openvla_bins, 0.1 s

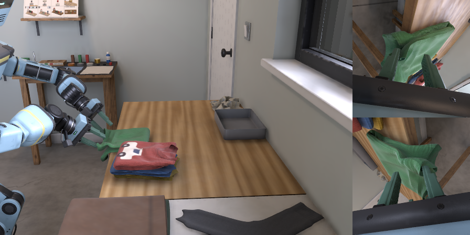R -301 88 1321, 68 43 59, -66 71 25, 40. L -298 42 1450, 72 69 -7, 67 -71 -23, 40. Base. Camera 602, 0 -93 -36

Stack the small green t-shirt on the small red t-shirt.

128 129 128 128 128 128 78 127 129 128 128 128 128 77 128 128 128
